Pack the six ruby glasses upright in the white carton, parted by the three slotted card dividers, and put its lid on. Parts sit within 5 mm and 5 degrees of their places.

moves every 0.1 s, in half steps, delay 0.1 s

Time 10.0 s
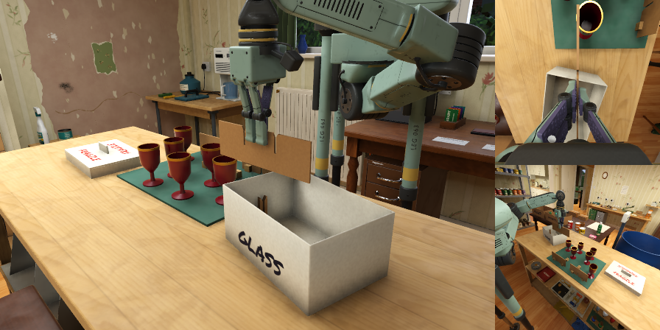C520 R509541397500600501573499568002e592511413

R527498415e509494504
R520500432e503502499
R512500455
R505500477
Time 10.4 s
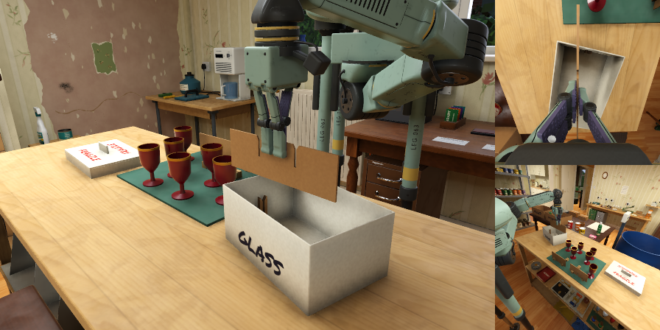C520 R514540383500600501573499568002e593510413

R501500491
hold
hold
R500500500
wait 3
R516504494
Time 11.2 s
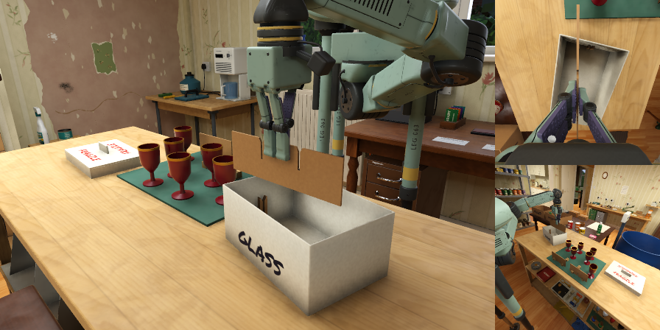C520 R514540381500600500573500568002e593510413

R532506487
R536508485
R528510490
R518512495
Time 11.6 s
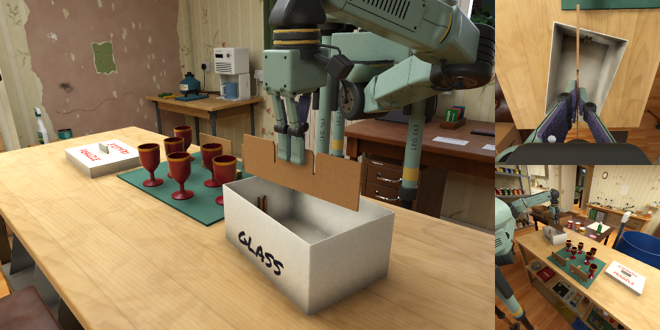C520 R520542379500600500573500568002e597512413

R509512497
R504516498e511504502
R501520498e509506501
R500520500500510500500e506510499
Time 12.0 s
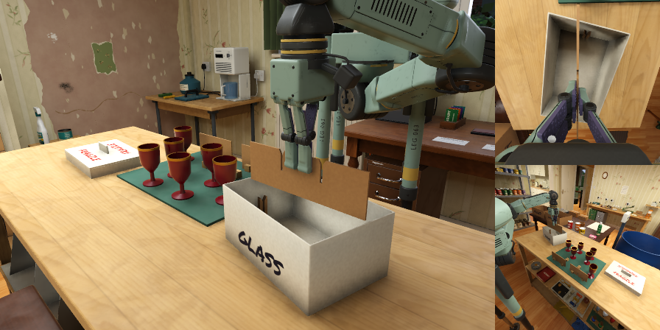C520 R522545378500600500573500568002e600513413

R500522500500522500500e505514496
R500522500500528500500e505514496
R500524500500526500500e507502500
R500530500500516500500e511492505
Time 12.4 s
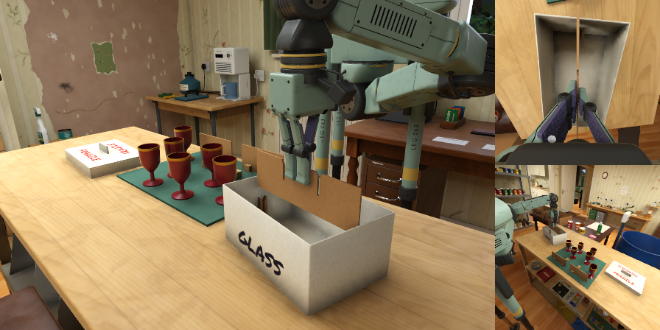C520 R522550378500600500583500556002e601516413

R500536500e511500502
R500542500e508512498
R498546499
R500548500
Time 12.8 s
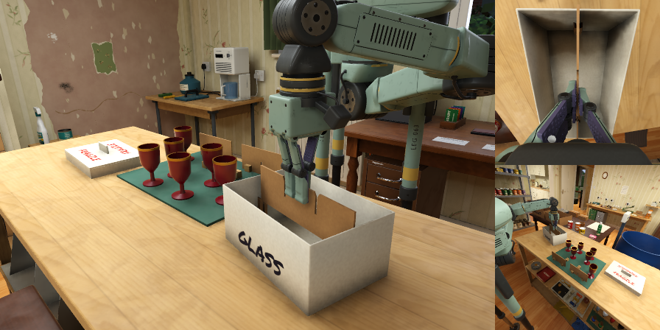C520 R522559378500600500586500552002e603518413

R500548500
R500544500
R500538500
R500524500e504504500
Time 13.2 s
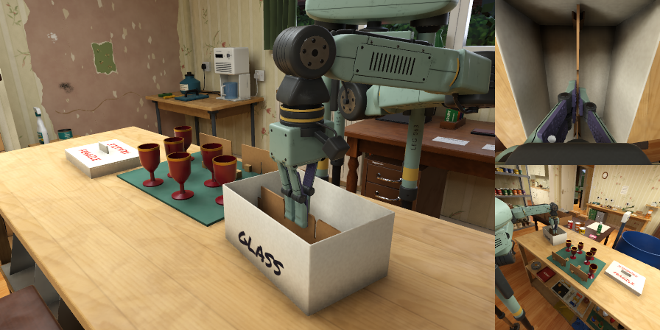C520 R522568378500600500586500552002e604522412

R500512500e506502502
R500504500e504504500
Re502498501
R500502500
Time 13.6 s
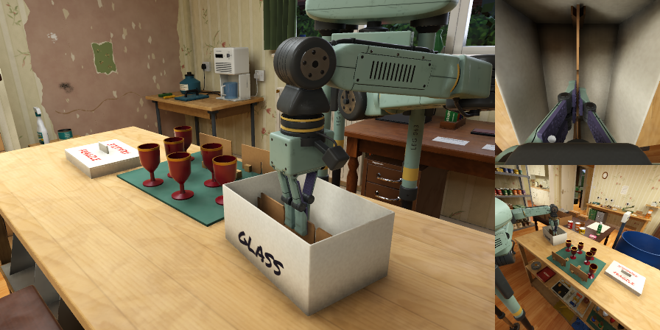C520 R522571378500600500586500552002e605523411

hold
R500502500500500500510
R500502500500500500507
R500496500
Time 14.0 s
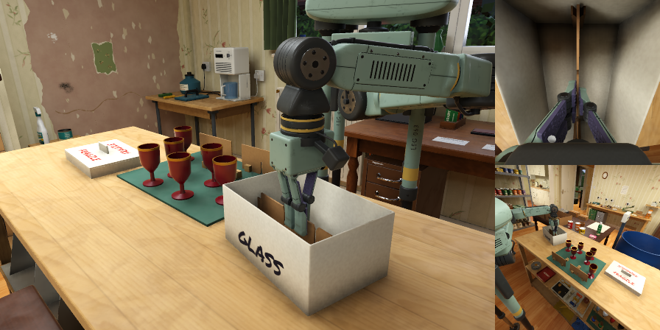C520 R522571378500600500586500552006e605523412

R500468500
R498438506498500499508
R497432534
R495442566500498500500e510464514
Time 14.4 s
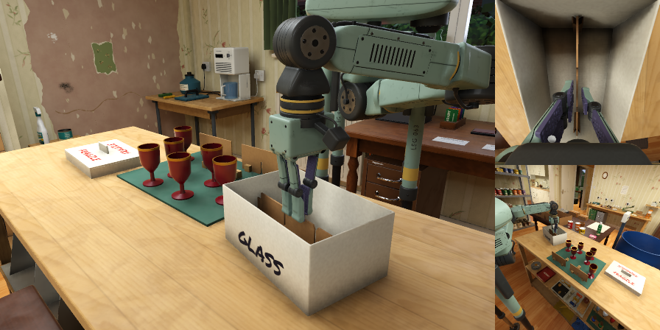C520 R522562379500600500585500552016e604520412

R495458589500494500500e516466515
R494472598500492500500e516474513
R494484601502490501500e510478511
R492488604503490499500e508480510
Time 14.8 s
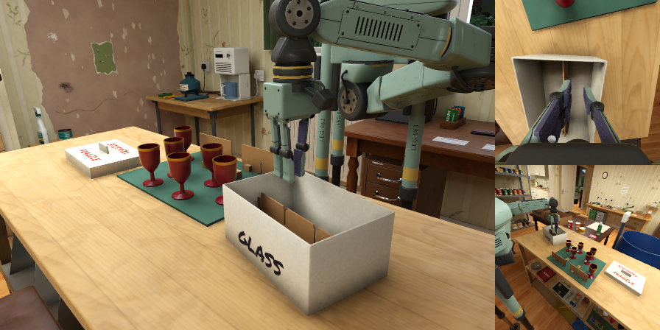C520 R521554398500600499583501555021e607513415

R494492605503490499500e501478510
R492494604503490499500e499476509
R493496603502490501500e495476508
R493498603502490501500e487482506
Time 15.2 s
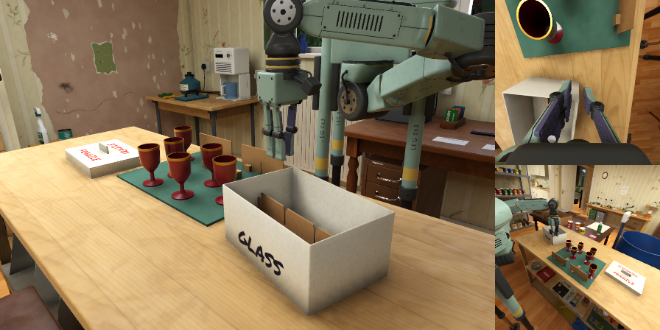C520 R519552421500600499579501562021e608508417

R492500604503490499500e472504491
R493500603503490499500e466502490
R492500604503490499500e464488496
R493500603503492499500e452500490
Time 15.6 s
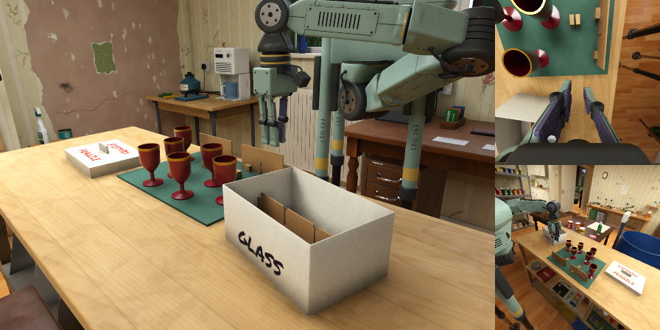C520 R517552443500600499574501567021e603506417

R494500587502494501500e452504490
R495502571e454508490
R497502548e462514489
R498500525e472518491
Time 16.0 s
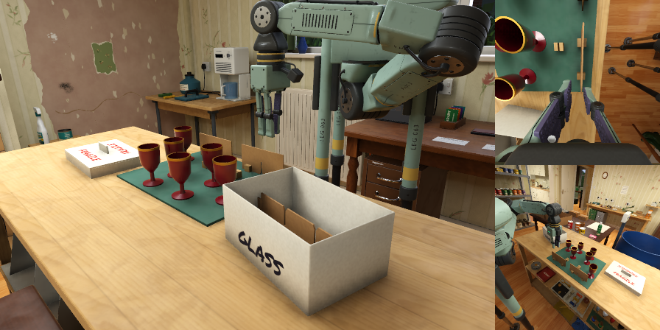C520 R516552461499600499572501570021e593505415

R498500511
hold
hold
hold
hold
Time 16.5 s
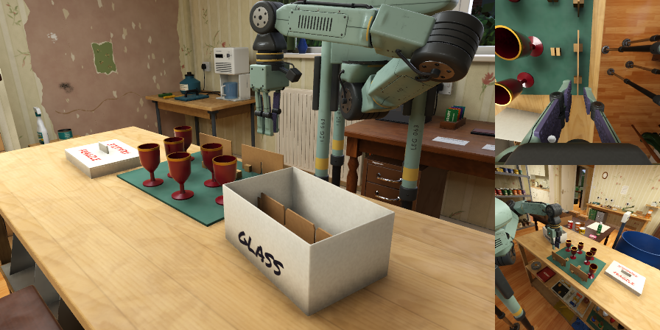C520 R515552463499600500572501570021e590507414

R502522501
R502544501
R500558500
R499564502
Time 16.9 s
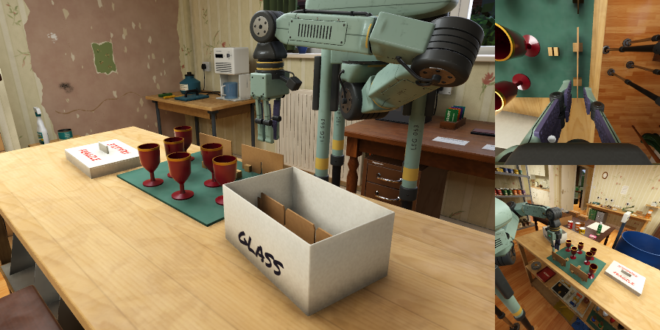C520 R516558463500600500572500570021e590510413

R499554502e496516495
R500538500500500500493
R503524499
R500514500500500500500
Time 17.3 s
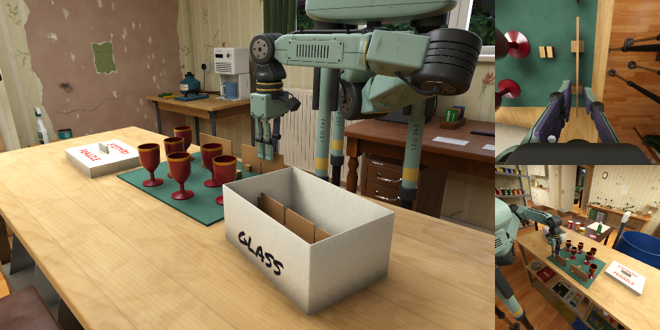C520 R515569463500600500572500570020e589514411

hold
hold
R500500500500500500486
hold
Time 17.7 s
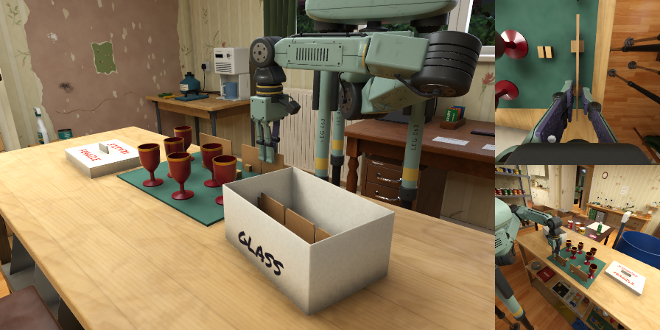C520 R515570463500600500572500570013e589515411

hold
hold
hold
hold
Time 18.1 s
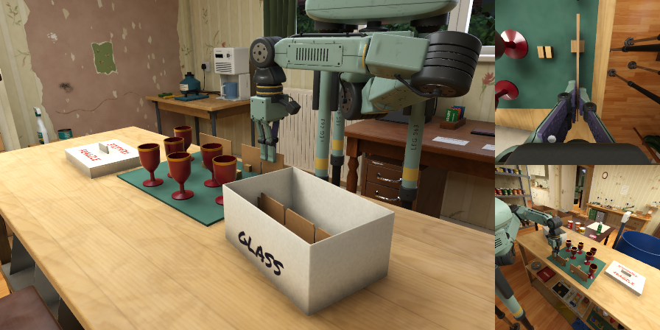C520 R515570463500600500572500570002e589515411

hold
hold
R500466500
R502432497
R504416479e518472512
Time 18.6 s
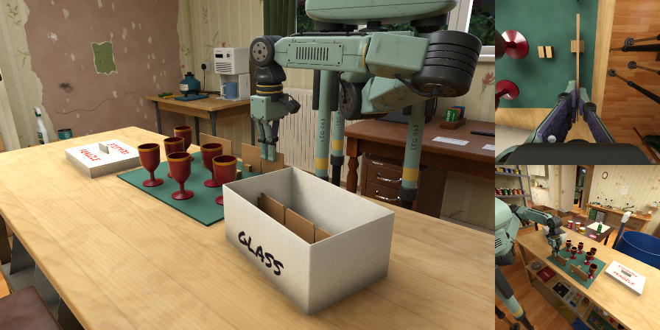C520 R515568463500600500572500570002e589514411

R508420458500498500500e531478511
R514434435501486498500e544488509
R516450420500474500500e548494510
R518462414500468500500e550496511
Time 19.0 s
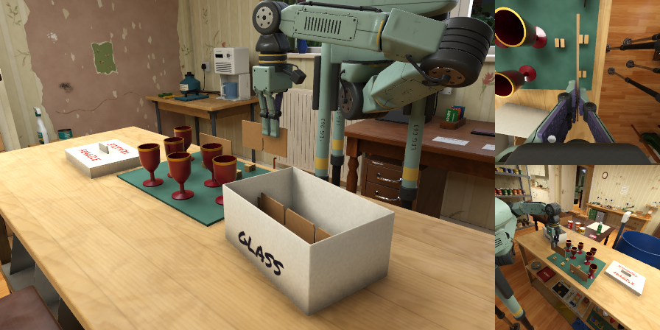C520 R517551455500600500569500573002e595510414

R517468411498464499500e545494512
R518476414498464499500e537494512
R518480414498464499500e535494513
R517484411498464499500e530492512
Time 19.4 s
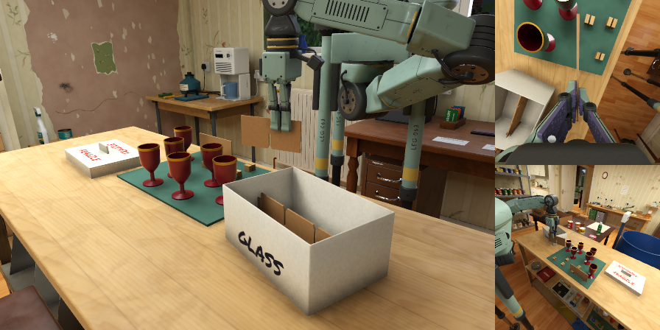C520 R521544436500600501548499588002e605509416

R518488409498464499500
R518492409497464501500
R517494411497464501500
R516496413500464500500e511496505
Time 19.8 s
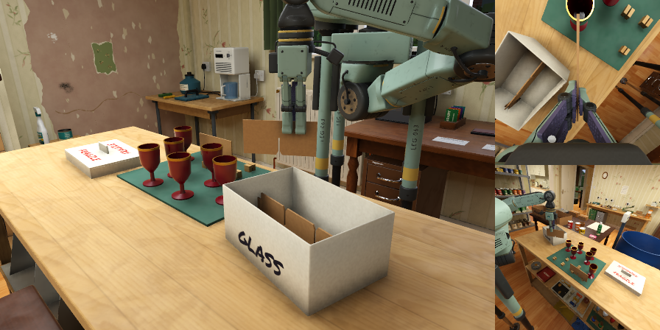C520 R525541417500600500523500597002e611509418

R517498411500464500500e507494504
R517500411497464501500e502496504
R518500409497464501500e497498501
R518500409498464499500e492500497
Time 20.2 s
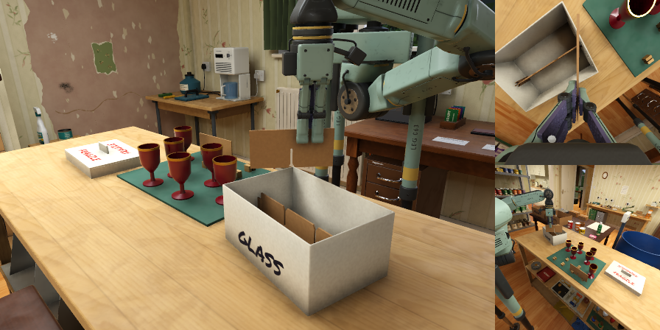C520 R529540398500600501496499600002e612508419

R517500411498466499500e486498496
R514502419497478501500e484500495
R513502432497490501500e484500495
R509502453e487502494
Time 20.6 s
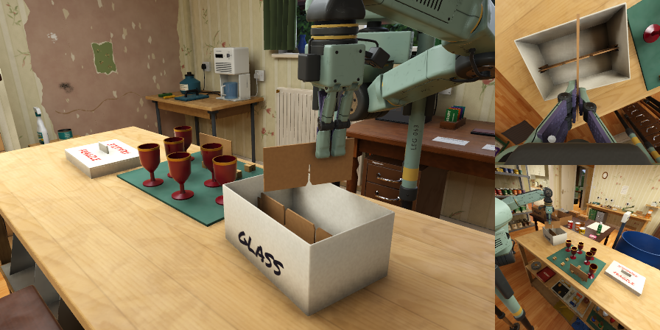C520 R533540379500600501473499596002e610508418

R503500473
hold
R499500497
hold
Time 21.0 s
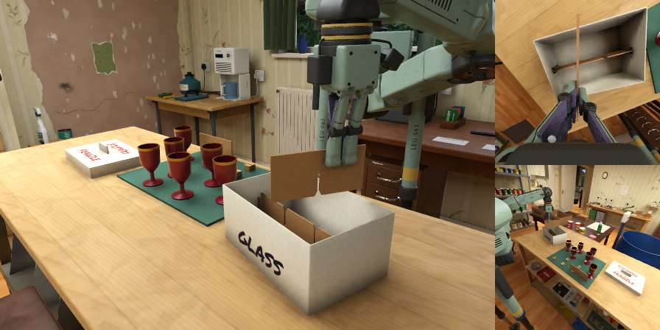C520 R535540372500600500472500596002e608509417

R500500500
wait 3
R497510501
R497520501
R498526499
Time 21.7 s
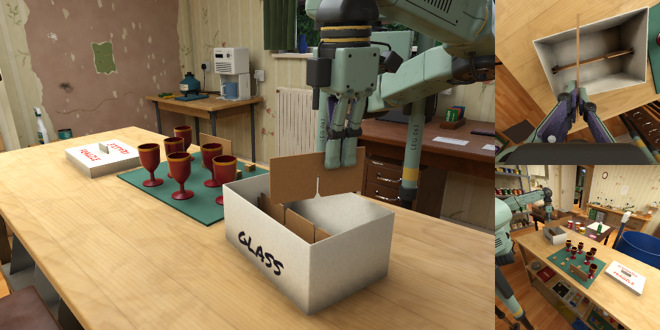C520 R534542372500600500472500596002e608509417

R500526500500498500500
R500524504500486500500
R497522508500474500500
R497522508500466500500e508500503
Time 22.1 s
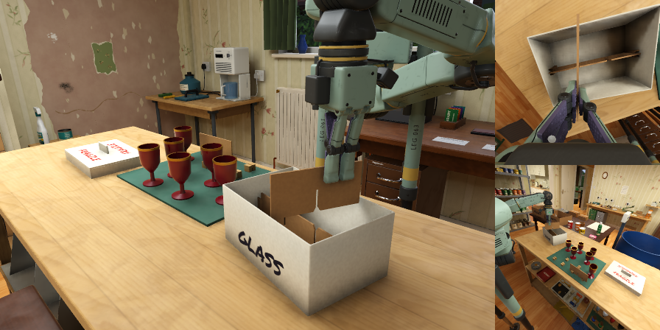C520 R534548373500600500462500593002e609512416

R496524507500468500500e505498503
R497528505500480500500e507506500
R499536502e508512498
R500542500
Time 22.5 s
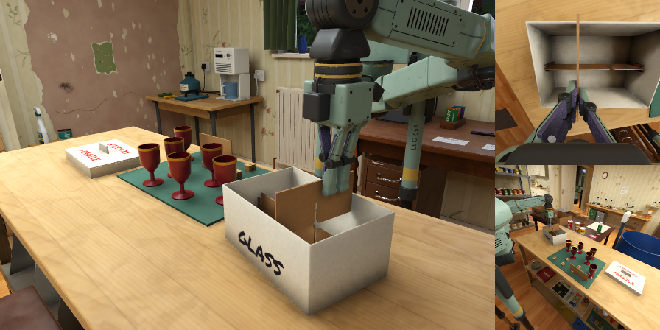C520 R533553374500600500448500586002e610513416

R500546500
R500548500
R500548500
R500544500
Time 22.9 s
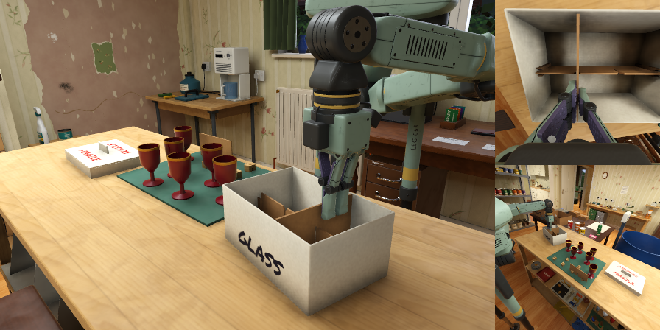C520 R534563374500600500448500586002e612517415

R500538500
R500526500e503506499
R500514500
hold
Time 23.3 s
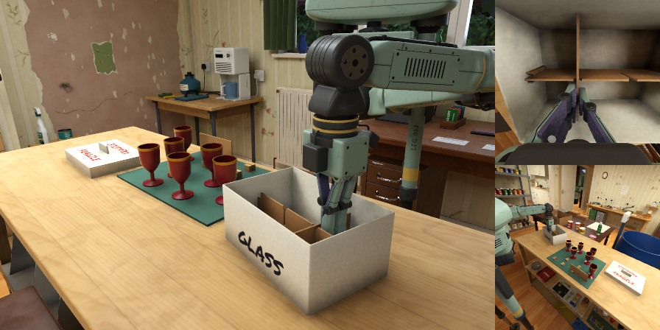C520 R534571374500600500448500586002e613521415

hold
hold
R500502500500500500510
R500496500500500500507
R500468500
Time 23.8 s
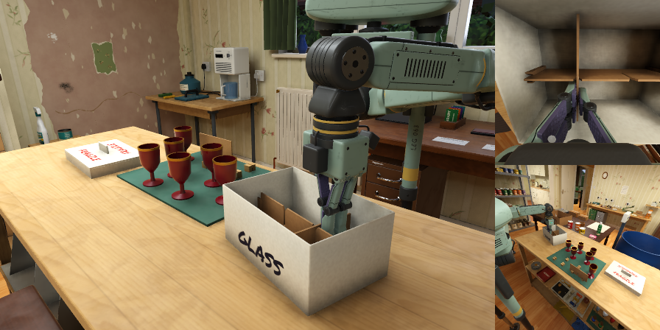C520 R534571374500600500448500586006e613521415

R498436506500500500512
R485428533500502500500e492462509
R473440564500506500500e493462510
R465458584500516500500e493472507
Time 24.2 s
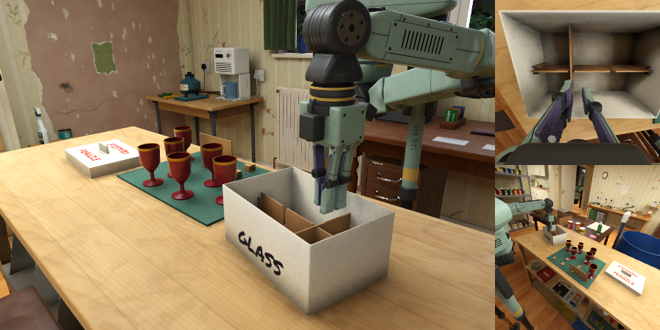C520 R532558379500600500449500586016e612516416

R465474591502526501500e491484503
R462484595503532499500e487492499
R459488600501536498500e479492496
R459492600500536500500e474492495
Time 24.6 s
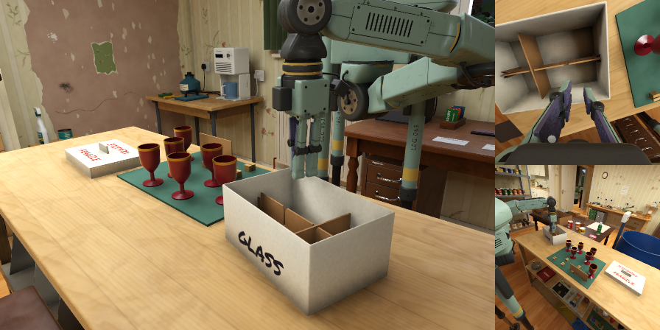C520 R523553399500600500467500595021e610512417

R461496596502536501500e471496493
R461498596503536499500e465496492
R460500598503536499500e458494492
R461500596502534501500e452494493
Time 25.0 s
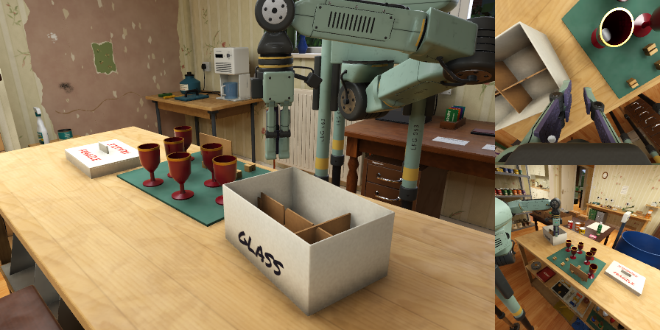C520 R514552420500600499494501600021e604510415

R460498598502536501500e445494493
R459500600502536501500e437492495
R460500598502536501500e432492499
R461500596500536500500e428490501
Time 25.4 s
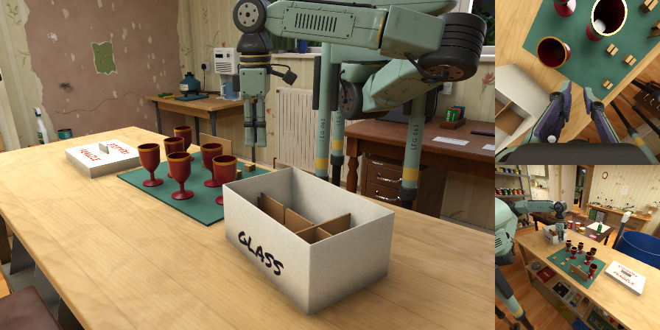C520 R506552441500600500521500598021e592508414

R461500596500534500500e421492504
R460500598503534499500e418490509
R460500598503536499500e416490515
R460500598502536501500e402508515
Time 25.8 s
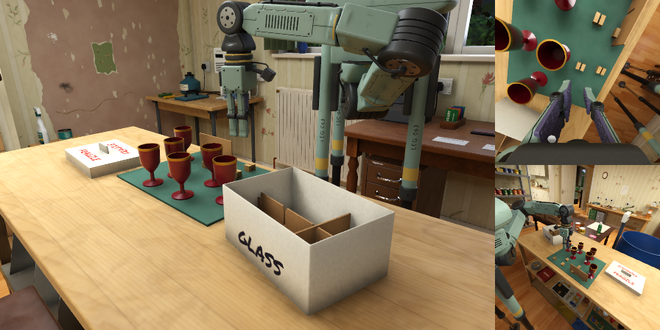C520 R497552463500600500546500589021e575505415

R460500595502534501500e395526515
R459500597502534501500
R462500595500530500500
R468500586500520500500
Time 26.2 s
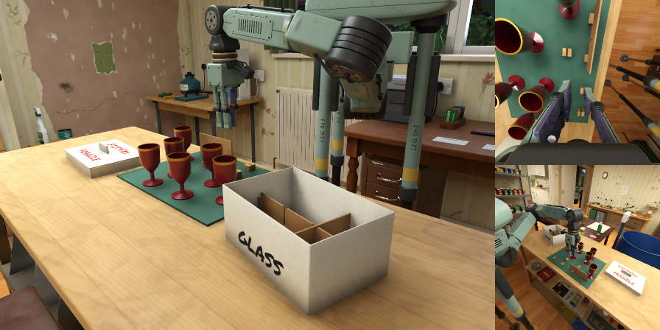C520 R488552484500600500567500574021e553507419

R473500564
R483500541
R490500522501500503500
R495500511
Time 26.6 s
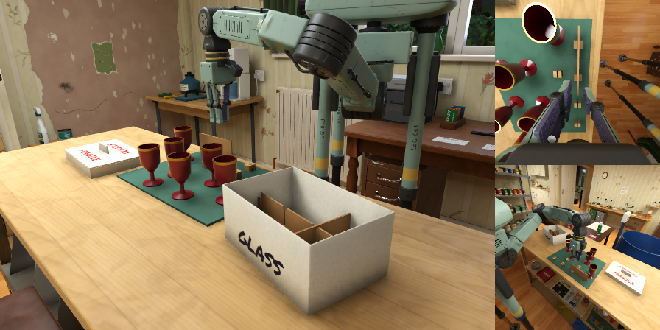C520 R483552496501600500571500570021e539505427

hold
hold
hold
hold
R500522500e500506496
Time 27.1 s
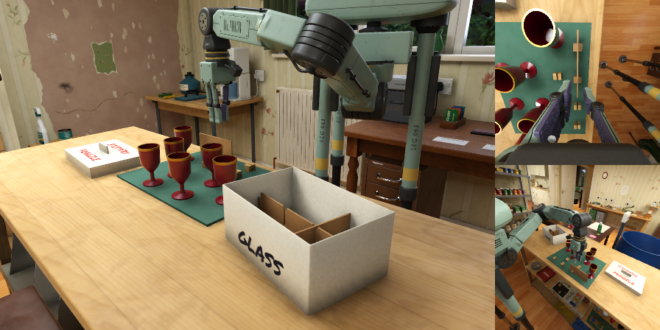C520 R482552497500600500572500570021e539505428

R500546500e498516492
R500560500e497522491
R500564500e495526490
R500554500e495522492
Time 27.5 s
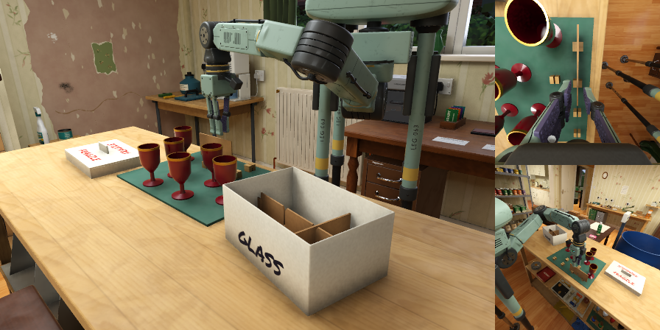C520 R482562497500600500572500570021e538508427

R500538500500500500493e495516497
R500524500e498512496
R500514500e499506497
R500506500e501502498
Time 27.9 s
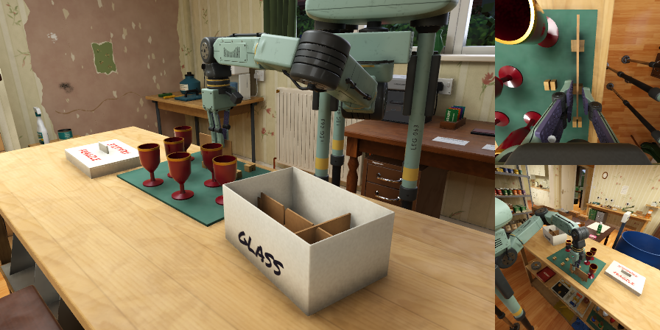C520 R482569497500600500572500570014e537512425

Re501500498
R500500500500500500486
hold
hold
